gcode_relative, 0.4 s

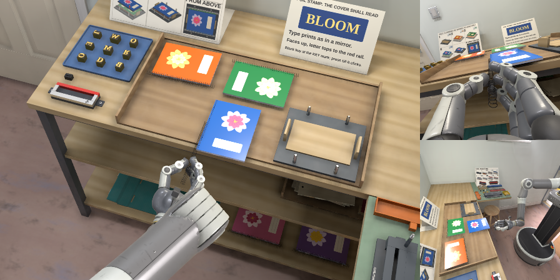R 741 -6 21, 100 1 0, 1 -96 -26, 8, tips 0 -14 176, 30 6 176, 0 17 179, -30 6 176. Base. Camera -32 -344 1303, 56 19 -81, 32 -95 -1

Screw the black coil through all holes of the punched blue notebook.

G91 G1 X0.6 Y-0.4 Z0.2 A46.8 B0.7 C0.3 S0.0
